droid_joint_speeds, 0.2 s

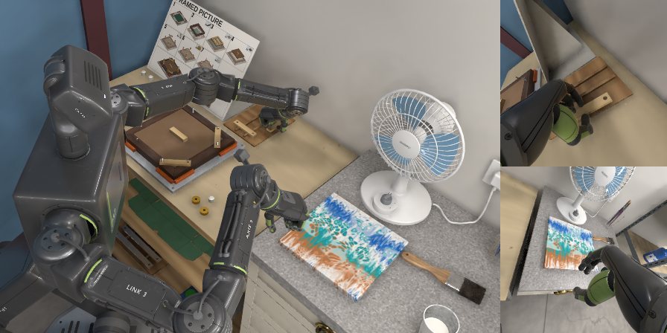R joints 93 30 -74 108 67 -86 56, 492 -38 227, 0 0 -100, 94 34 0, 33, tips 15 23 124, 23 71 125, 6 71 125, -10 40 66, -21 39 60. L joints 77 46 -86 46 57 -102 137, 512 560 18, 9 9 -99, 71 -71 0, 6, tips 18 -31 107, 18 -61 108, 6 -44 67, -10 -40 59, -21 -40 54. Torso joints 378. Base. Camera 341 -831 1191, 5 71 -70, 100 1 8

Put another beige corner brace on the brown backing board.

[0.00, 0.00, 0.00, 0.00, 0.00, 0.00, 0.00, 0.65, 0.000, 0.000, 0.000, 0.000, 0.000, 0.000, 0.000, 0.000, 0.000, 0.000, 0.000, 0.000, 0.000, 0.000, 0.000, 0.20, 0.44, 0.06, 1.12, -0.05, -0.37, -0.05, 1.00, 0.000, 0.000, 0.000, 0.000, 0.000, 0.000, 0.000, 0.000, -0.007, 0.000, 0.000, 0.000, -0.002, -0.003, -0.005, 0.000, 0.000, 0.000, 0.00]
